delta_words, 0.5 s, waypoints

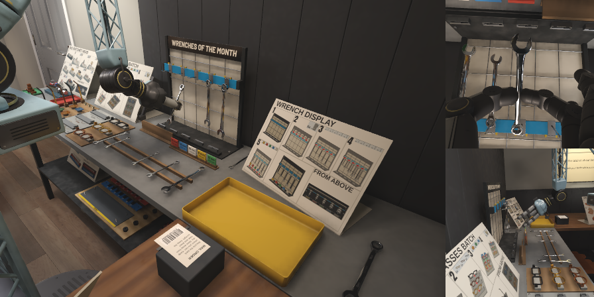R -185 392 1071, 56 52 64, -76 0 65, 1, tips 0 -14 158, 30 94 177, 0 10 160, -30 94 176. Camera 1437, 1 48 88, 100 -3 0

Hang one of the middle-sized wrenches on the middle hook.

R right 31 down 2 away 60 tipaway 22 cw 1 tipright 19 close 1t500504498i500500500m500491495r500500500
